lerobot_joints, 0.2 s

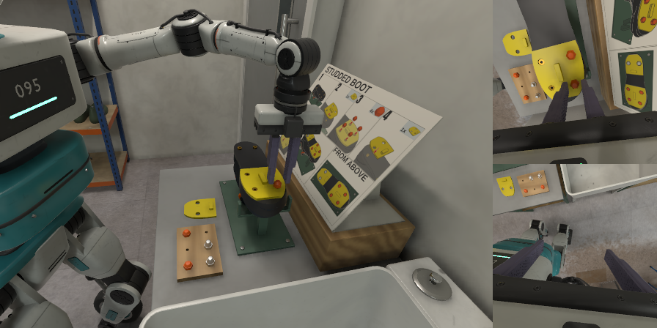R joints -17 129 76 110 -31 114 -114, 236 -229 447, 0 0 -100, 0 -100 0, 128. L joints 106 13 -106 56 110 -89 -34, 587 110 191, 0 -1 -100, 96 26 0, 27. Torso joints 325. Base. Camera 549 -387 536, -7 84 -54, 99 12 6
{"right_j1.pos": -17.4, "right_j2.pos": 129.1, "right_j3.pos": 75.6, "right_j4.pos": 109.7, "right_j5.pos": -31.1, "right_j6.pos": 113.8, "right_j7.pos": -113.9, "right_grip.pos": 100, "left_j1.pos": 106.1, "left_j2.pos": 12.9, "left_j3.pos": -106.2, "left_j4.pos": 55.8, "left_j5.pos": 110.2, "left_j6.pos": -88.6, "left_j7.pos": -34.3, "left_grip.pos": 21, "t1.pos": 324.8, "forward.pos": 0.0, "left.pos": 0.0, "turn_left.pos": 0.0}

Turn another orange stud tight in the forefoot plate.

{"right_j1.pos": -17.4, "right_j2.pos": 129.1, "right_j3.pos": 75.6, "right_j4.pos": 109.7, "right_j5.pos": -31.1, "right_j6.pos": 113.7, "right_j7.pos": -113.9, "right_grip.pos": 100, "left_j1.pos": 106.7, "left_j2.pos": 12.9, "left_j3.pos": -107.4, "left_j4.pos": 56.1, "left_j5.pos": 111.2, "left_j6.pos": -87.9, "left_j7.pos": -7.9, "left_grip.pos": 21, "t1.pos": 325.0, "forward.pos": 0.0, "left.pos": 0.0, "turn_left.pos": 0.0}
